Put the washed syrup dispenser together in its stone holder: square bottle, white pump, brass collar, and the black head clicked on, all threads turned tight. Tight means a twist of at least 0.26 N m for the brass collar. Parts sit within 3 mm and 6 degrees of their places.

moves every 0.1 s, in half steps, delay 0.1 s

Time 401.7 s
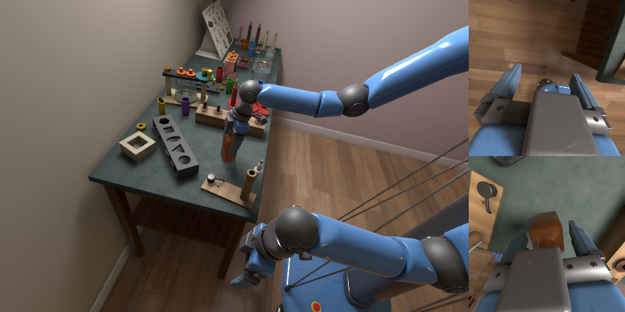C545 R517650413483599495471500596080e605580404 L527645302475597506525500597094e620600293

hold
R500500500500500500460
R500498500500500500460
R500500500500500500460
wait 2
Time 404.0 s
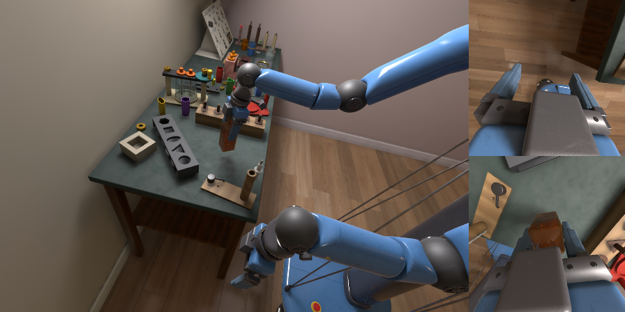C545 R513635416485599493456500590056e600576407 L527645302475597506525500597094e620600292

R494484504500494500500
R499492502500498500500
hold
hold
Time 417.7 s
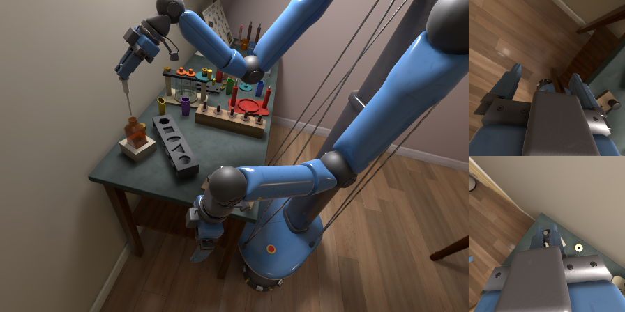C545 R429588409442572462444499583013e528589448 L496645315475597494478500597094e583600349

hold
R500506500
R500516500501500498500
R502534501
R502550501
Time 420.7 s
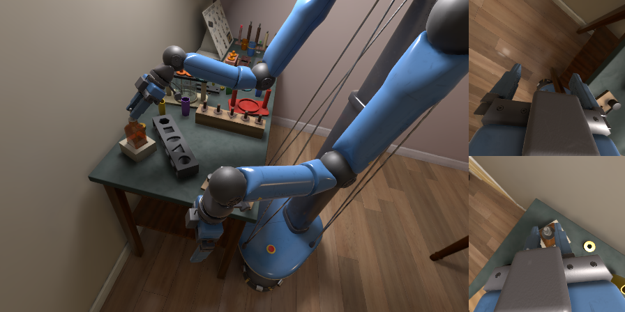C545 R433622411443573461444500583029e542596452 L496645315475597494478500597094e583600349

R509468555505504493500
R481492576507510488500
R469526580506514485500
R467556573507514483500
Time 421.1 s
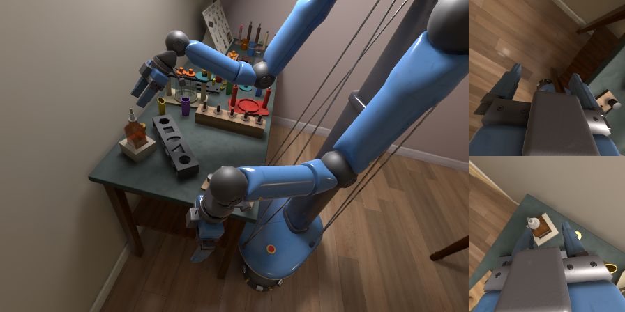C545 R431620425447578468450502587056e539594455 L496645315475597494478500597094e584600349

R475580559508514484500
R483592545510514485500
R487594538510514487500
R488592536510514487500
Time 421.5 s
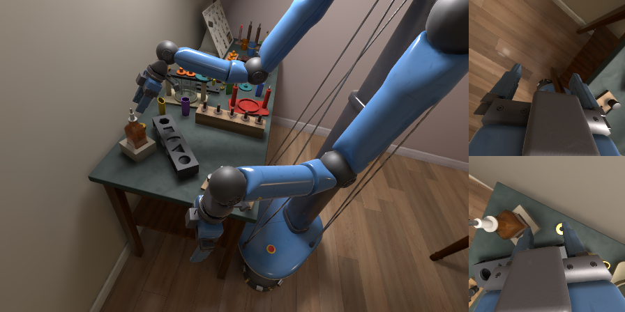C545 R426639437454586478459501591056e533592457 L496645315475597494478500597094e583600349

R487582534509512488500
R489568528506510490500
R495548519503508493500
R498528512503506497500
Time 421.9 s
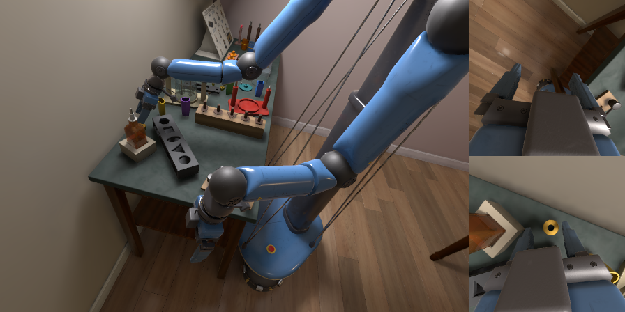C545 R424654442459590485466500594056e528589457 L496645315475597494478500597094e584600349

R500512506503502499500
hold
R500498500
hold
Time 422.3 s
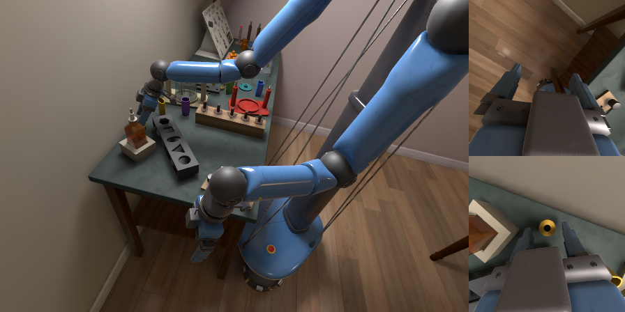C545 R424656443460591487467499595056e526588457 L496645315475597494478500597094e583600349

R500502500
R498510499
R497518497
R493532495
R491540495498500499500
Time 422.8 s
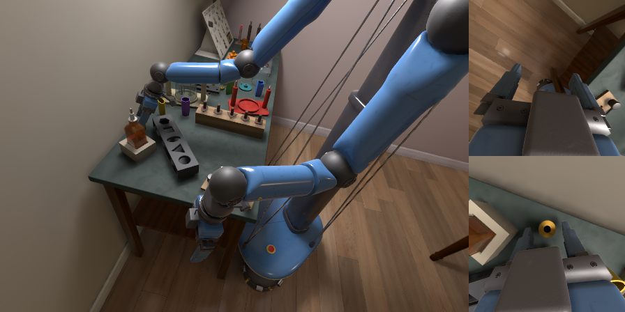C545 R423659443460591487467499595056e523586456 L496645315475597494478500597094e583600349

R494532498
R498520499
R498510499
R500502500
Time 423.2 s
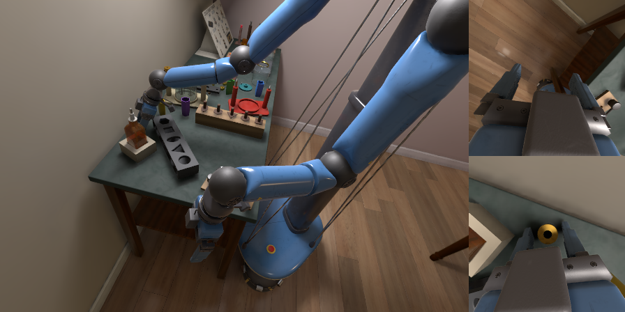C545 R422666442460591486467500595056e520584456 L496645315475597494478500597094e583600349

hold
R502500501500500500460
R500502500500500500460
R500502500500500500460
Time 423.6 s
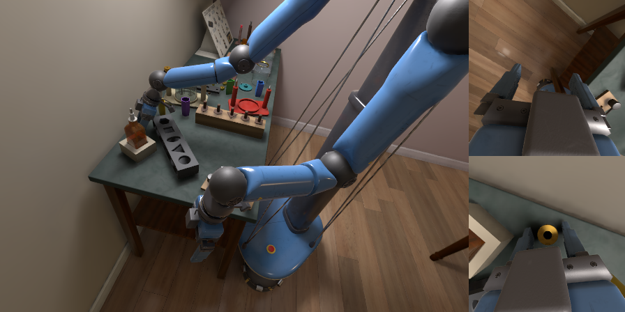C545 R422666442460591486467500595056e520584456 L496645315475597494478500597094e583600349

hold
R500498500500500500460
R500498500500500500490
R500498500500500500490
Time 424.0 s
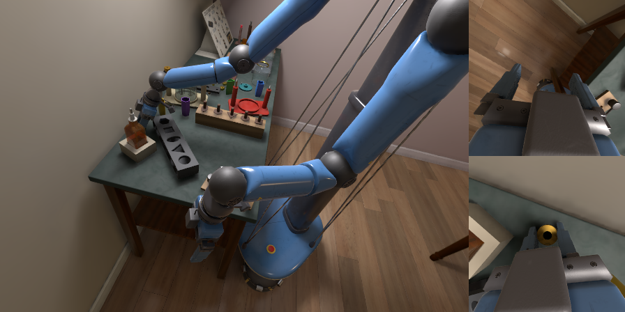C545 R422666442460591486467500595037e519583456 L496645315475597494478500597094e583600349

R500498500500500500490
hold
hold
R500500500
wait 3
R500486500
R500470500
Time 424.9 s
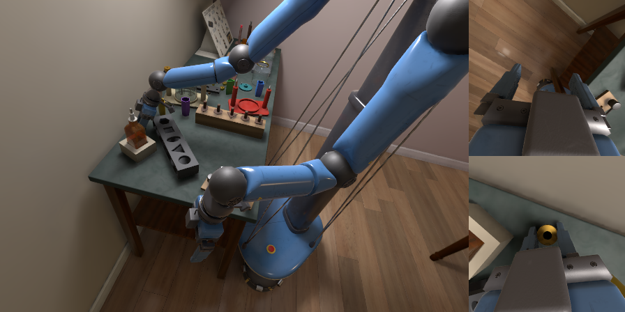C545 R422665442460591486467500595037e520584456 L496645315475597494478500597094e583600349

R502454494500498500500
R505438487500492500500
R506420479500486500500
R506410472501482498500
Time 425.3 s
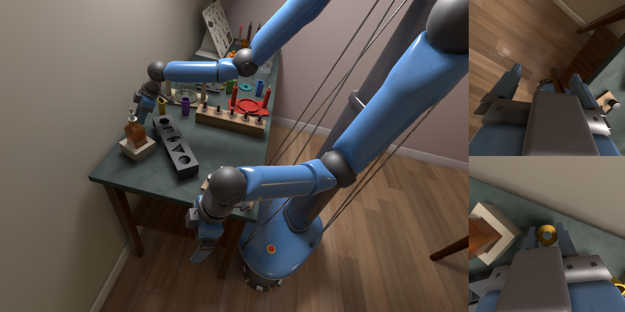C545 R423652440461591484462500593037e524587456 L496645315475597494478500597094e583600349

R506404468501480498500
R509404467500478500500
R509404467500478500500
R507404466501478498500
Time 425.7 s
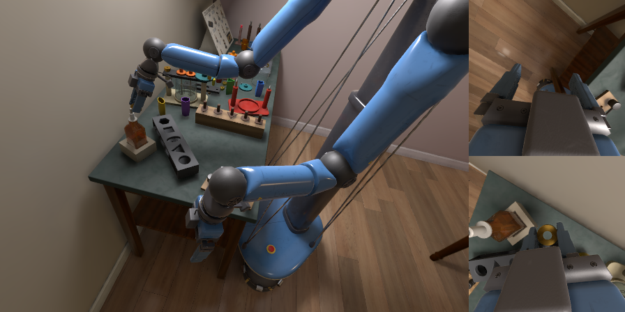C545 R424634434464591479450500586037e525587455 L496645315475597494478500597094e583600349

R509408461501478498500
R511414450500476500500
R512440440500476500500
R515466435500478500500
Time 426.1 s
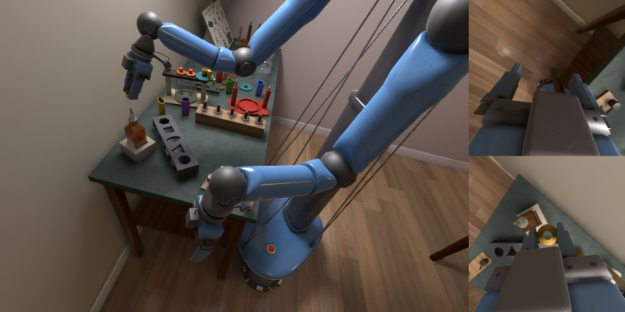C545 R426614424468591474436499577037e521584452 L496645315475597494478500597094e583600349

R515488435498482499500
R514502443497486501500
R510508459499490502500
R508510475500494500500
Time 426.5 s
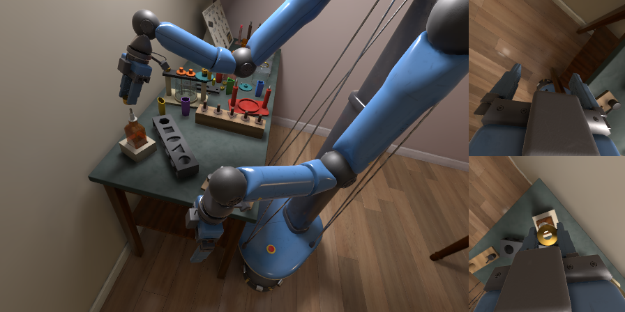C545 R429613411471591469426500568037e520583448 L496645315475597494478500597094e583600349

R502504488
hold
hold
hold
R502510501499498502500
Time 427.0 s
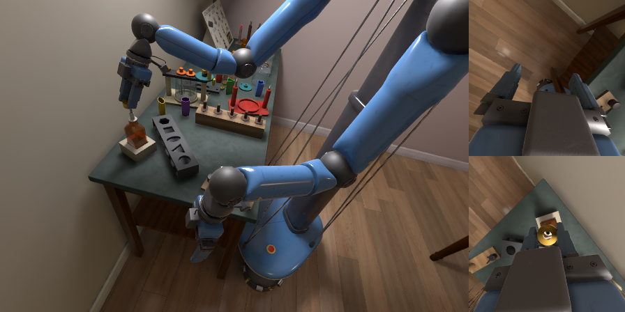C545 R430614408472591469425500566037e520583446 L496645315475597494478500597094e583600349

R502522501
R502532501
R502536501
R502534501
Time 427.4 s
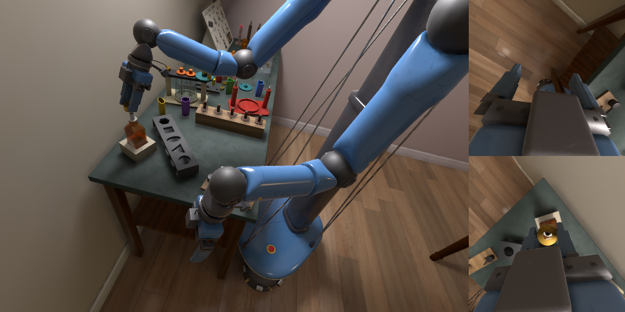C545 R430619408472591468425500566037e522584447 L496645315475597494478500597094e583600349

R500524500
R500520500
R500518500
R500516500
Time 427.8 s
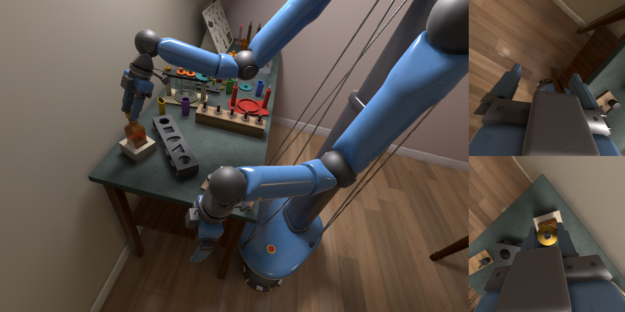C545 R430625409472591468425500566037e523585447 L496645315475597494478500597094e583600349

R500514500
R502512501
R502512501
R500510500
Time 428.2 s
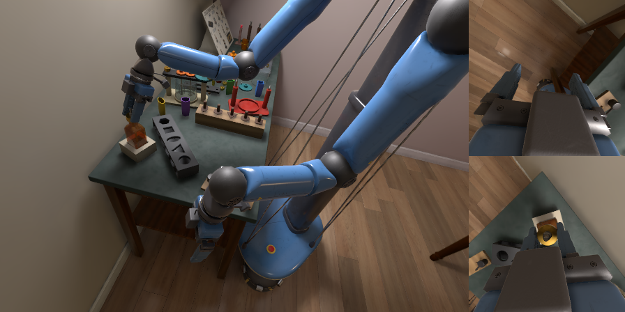C545 R430628409472591468425500566037e523585447 L496645315475597494478500597094e583600349

R500508500
hold
hold
R500502500500498500511
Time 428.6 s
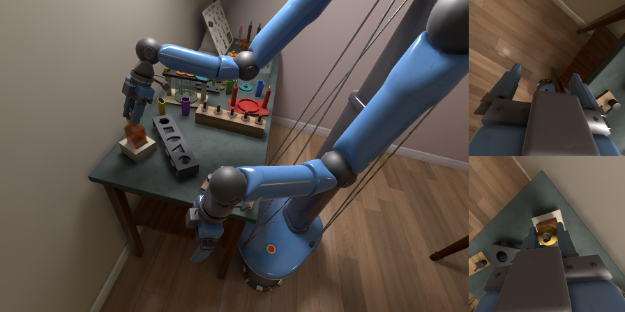C545 R430629409472591468425500566037e523585447 L496645315475597494478500597094e583600349

hold
R500502500500500500500
hold
hold
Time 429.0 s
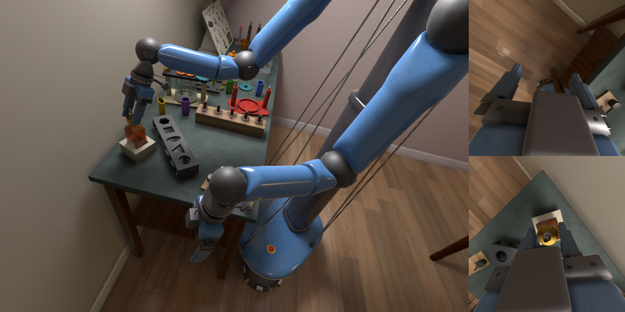C545 R430630409472591468424500565048e523585447 L496645315475597494478500597094e583600349

hold
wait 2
R501500503509500493500
R503502503519500484500
R501502503522500481500
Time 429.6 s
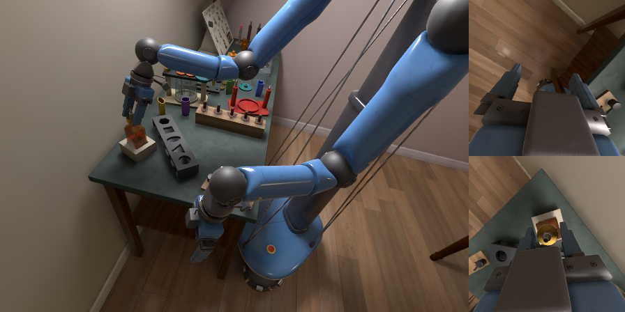C545 R430630409474592470424500565048e522584447 L496645315475597494478500597094e583600349

R503502503522502481500
R504500501522500481500
R503500503522500481500
R503498503522500483500
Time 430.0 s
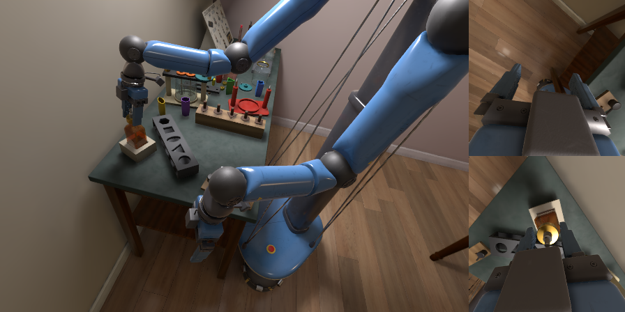C545 R430630409488598487424500566048e513576441 L496645315475597494478500597094e583600349

R503496503519500484460
R501498503511500489460
R502500501503500497460
hold
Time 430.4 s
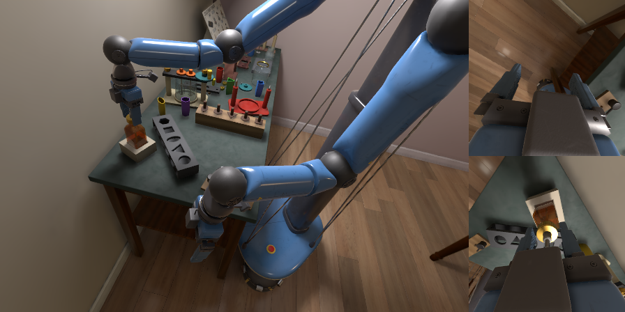C545 R431630410500600500424500566048e506567436 L496645315475597494478500597094e583600349

R502498501500500500460
R500498500500500500490
R500498500500500500490
R500498500500500500490
hold
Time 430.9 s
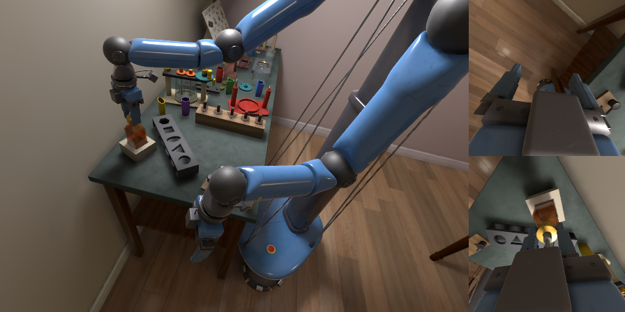C545 R431630410500600500424500566037e506567436 L496645315475597494478500597094e583600349

hold
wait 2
R500500500500548500500
R500500500500594500500
R500500500500608500500
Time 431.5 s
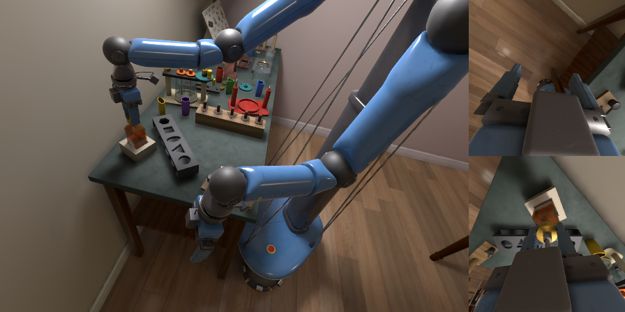C545 R431630410500600500452500587037e506567436 L496645315475597494478500597094e583600349

R500500500500608500500
R500500500500608500500
R500500500500610500500
R500502500500610500500
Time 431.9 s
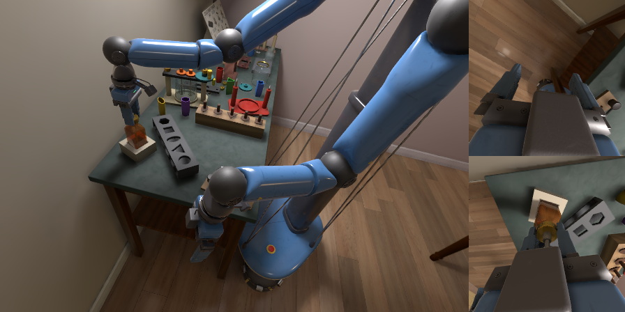C545 R431630410500600500532500595037e506567436 L496645315475597494478500597094e583600349

R500502500500610500500
R500502500500610500500
R500502500500610500500
R500502500500608500500
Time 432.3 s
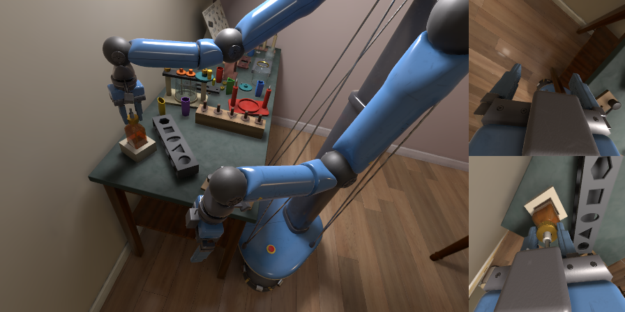C545 R431631410500600500592500540037e506566436 L496645315475597494478500597094e583600349

R500502500500608500500
R500504500500610500500
R500504500500610500500
R500504500500610500500
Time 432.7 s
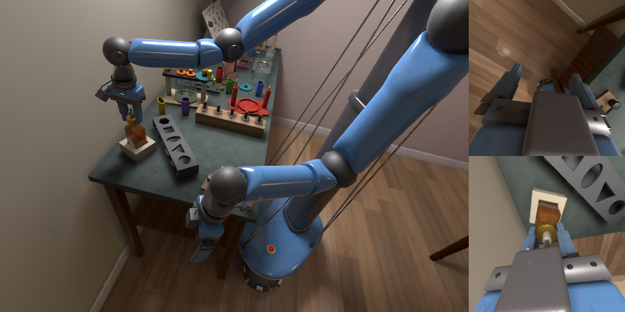C545 R431631410500600500591500459037e506566436 L496645315475597494478500597094e583600349

R500504500500602500500
R500504500500564500500
hold
hold
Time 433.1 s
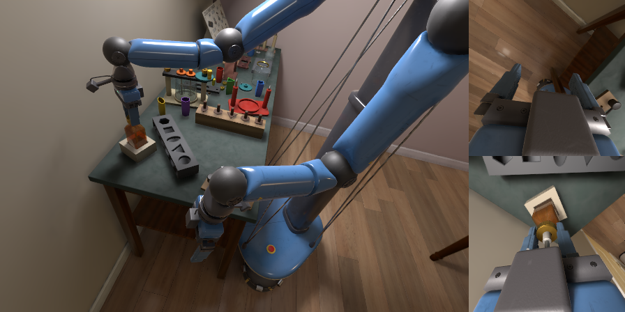C545 R431631410500600500561500421037e506566436 L496645315475597494478500597094e583600349

R500504500500500500500
hold
R500504500500500500510
R500504500500498500508
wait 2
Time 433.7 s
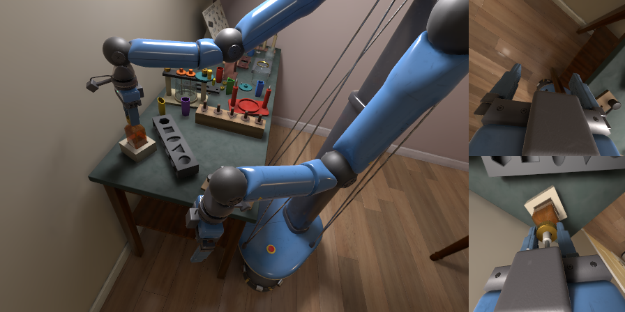C545 R431631410500600500561500421043e506566436 L496645315475597494478500597094e583600349

R500498500500492500500 L499500502
R502498501500454500500 L493498512501504503500
R502498501499414502500 L485498528502508505500
R500500500500396500500 L472500549503514508500
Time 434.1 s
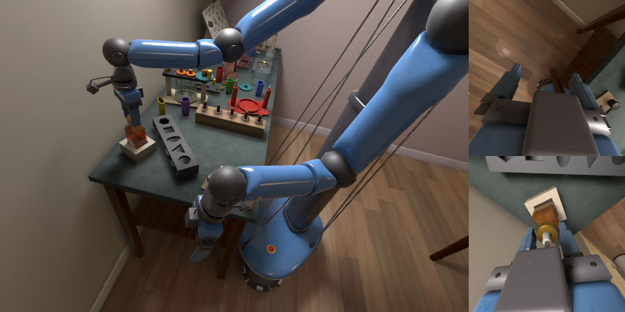C545 R431631410500600500572500431045e506566436 L495645316474596495479500598094e583600349

R500500500500392500500 L461502568505520508500
R500498500500392500500 L450500584508526512500
R500500500500392500500 L444500594509528516500
R500498500500392500500 L442500600508530518500
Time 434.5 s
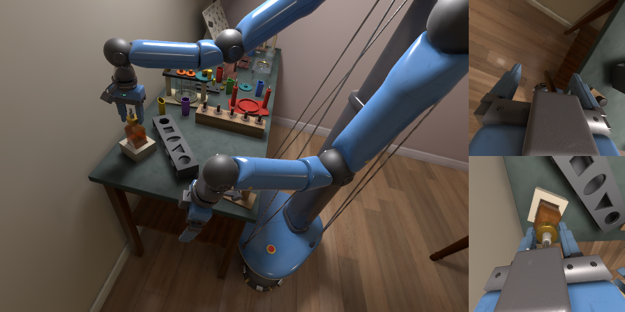C545 R431631410500600500599500515045e506567436 L485645333466594504496494600094e582600351

R500498500500392500500 L442498600508530518500
R500498500500394500500 L442498600508528518500
R500498500500392500500 L442500600505528519500
R502500501500392500500 L440498599505528521500
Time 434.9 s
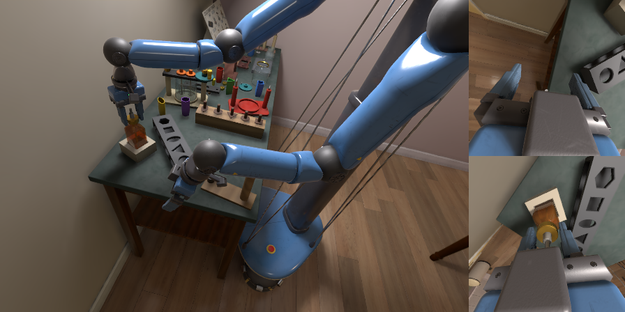C545 R431631410500600500557500582045e506567436 L472645355456588518519490598094e577599353

R500500500500392500500 L442498600505528521500
R500500500500392500500 L442498600504526523500
R500498500500392500500 L442498600503526525500
R502498501500392500500 L442496600503526525500
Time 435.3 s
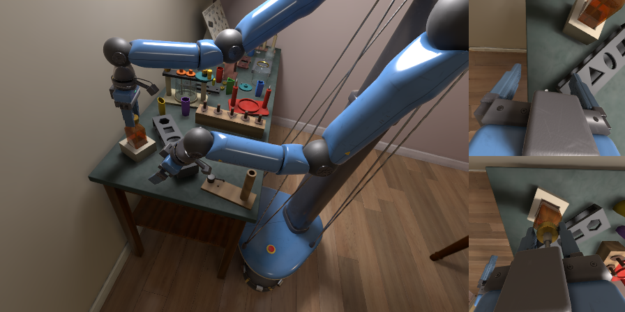C545 R431631410500600500478500598045e506567437 L460645377447580530540492591094e569597357

R500498500500392500500 L443496596503524525500
R500500500502392501500 L446500584503520520500
R500500500502394501500 L452504569502514516500
R502500501500394500500 L453508550501508509500
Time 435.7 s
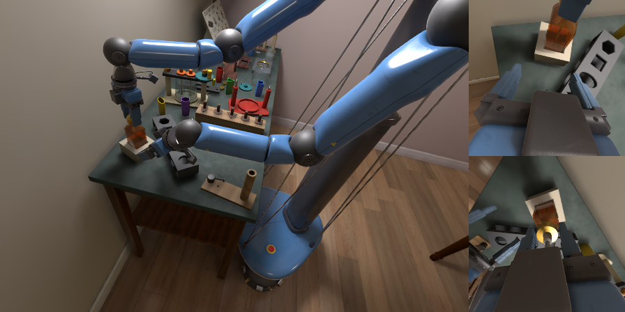C545 R431631410500600500419500559045e506567436 L449645395442571539554498584094e562594361

R500498500500392500500 L452514539500504504500
R500498500500392500500 L452518535
R500498500500392500500 L455520532
R500500500500392500500 L465514525
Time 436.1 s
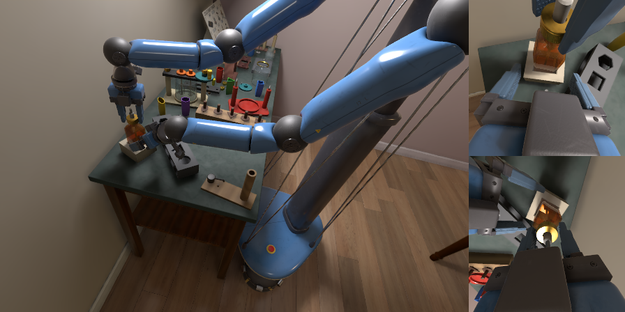C545 R431631410500600500404500472045e506567437 L437649406440568542558500582094e545584366

R500500500500398500491 L476508517500500500491
R502498501500436500500 L489504506
R502498501500476500500 L497500501
L500498500500500500491
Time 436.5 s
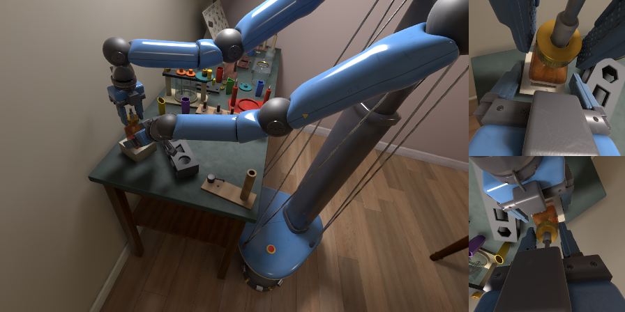C545 R431631410500600500435500424045e506567437 L432651409440568542558500582088e540579368

R500500500500506500491
R500500500500546500500 L500500500500500500491
R500500500500588500500
R500500500500604500491 L501498498500498500491
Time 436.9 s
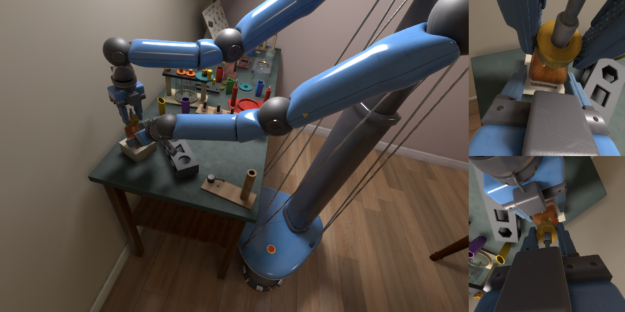C545 R431631410500600500420500439038e506567436 L432651409440568542558500582070e539579368

R500500500500608500500
R500500500500608500500 L500500500500500500491
R500500500500608500500
R501500498500608500500 L499500502500500500491
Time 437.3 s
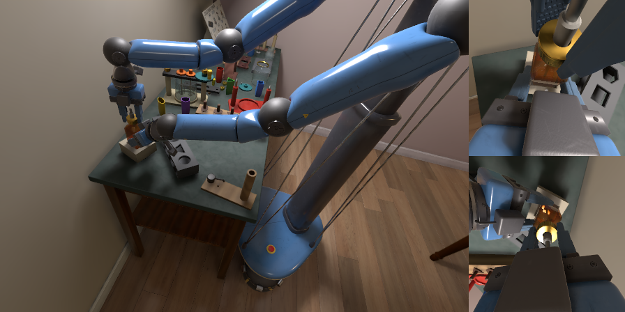C545 R431631410500600500401500516037e506567437 L433651409440568542557500582056e540579368

R501500498500608500500
R501500498500608500500
R501500498500608500500
R501500498500608500500
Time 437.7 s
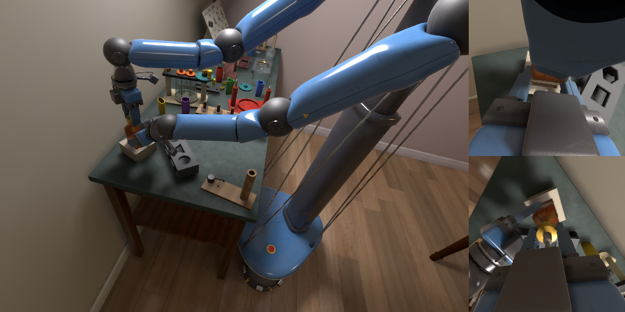C545 R431631410500600500437500577037e506567436 L433651409440568542557500582056e540579368

R501500498500608500500
R501500498500608500500
R500500500500608500500
R500500500498608499500
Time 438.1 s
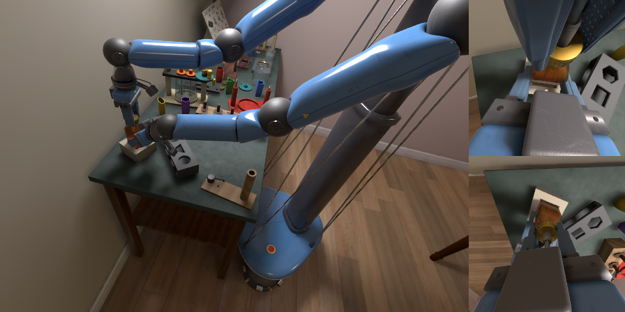C545 R431631410500600501514499599037e506566436 L432651409440568542557500582056e540579368

R500500500499608502500
R501500498500608500500
R501500498500608500500
R500500500500608500500
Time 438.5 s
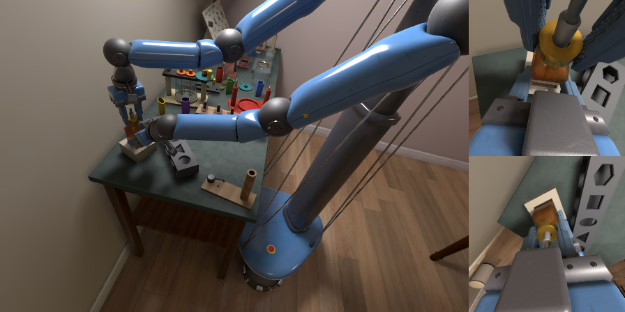C545 R431631410500600501587500549037e506566436 L432651409440568542557500582056e540579368

R500500500499608502500
R500500500499608502500
R501500498500608500500
R501500498500608500500
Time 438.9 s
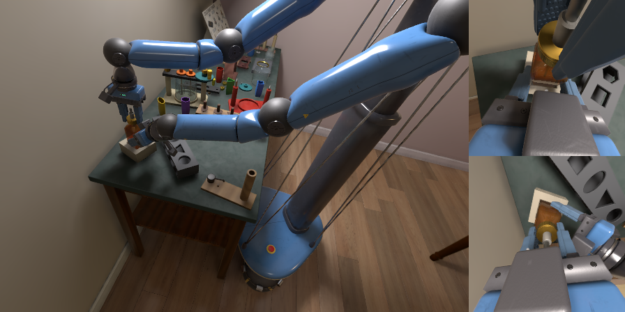C545 R431631410500600500595500469037e506566436 L433651409439568542557500582056e540579368

R501500498500600500500
R501500498499562502500
R502500501499522502500
R500500500500504500500
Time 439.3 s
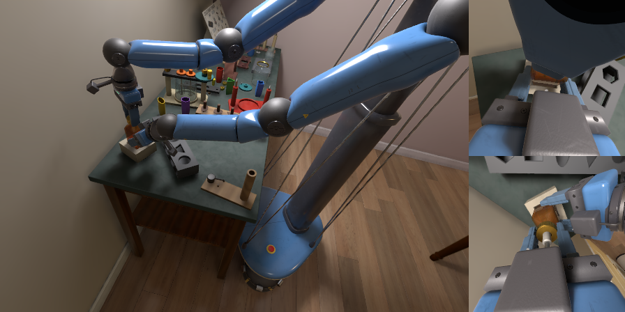C545 R431632410500600500563500423037e506566436 L433651409439568542557500582056e540579368

hold
hold
R503500499500500500510
R503500499500500500507
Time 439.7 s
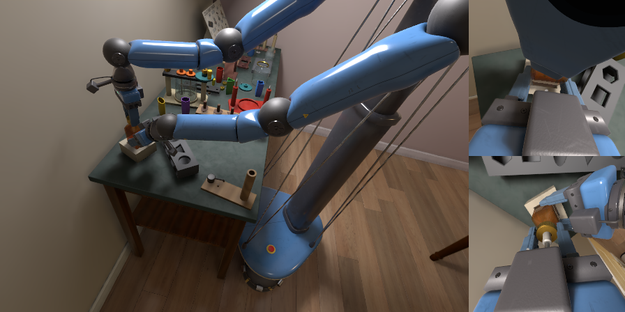C545 R431632410500600500562500421037e506566436 L433651409440568542557500582056e540579368

hold
hold
hold
hold
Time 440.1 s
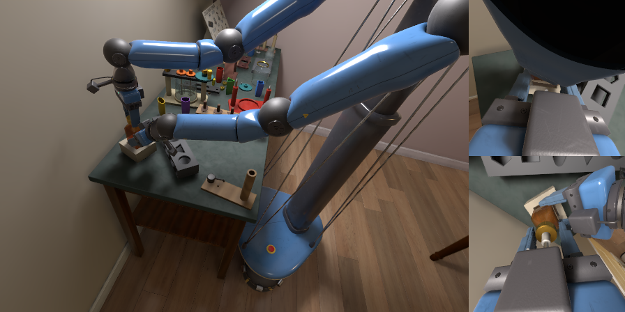C545 R431632410500600500562500421044e506567436 L432651409440568542557500582056e540579368

R497500501500492500500
R497500501500454500500
R500498500500414500500
R502498501500396500500
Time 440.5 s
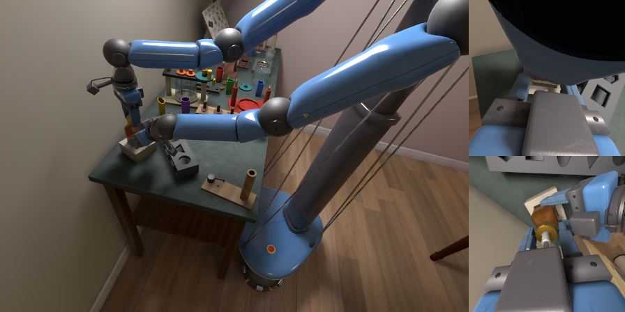C545 R431632410500600500579500438044e506566436 L432651409440568542557500582056e540579368

R500500500500392500500
R500500500500392500500
R500500500500392500500
R500500500500392500500
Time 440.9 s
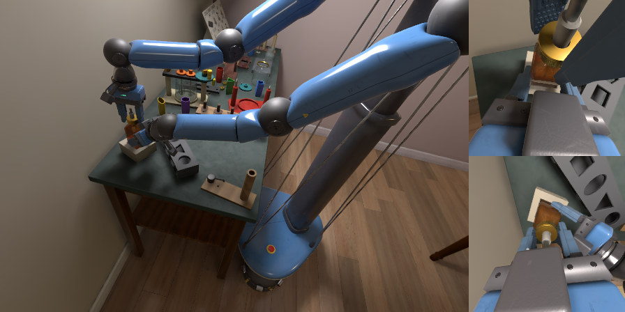C545 R431631410500600500599500515044e506567436 L432651409440568542557500582056e540579368

R499500502500394500500
R499500502500394500500
R500500500501392498500
R500500500501392498500
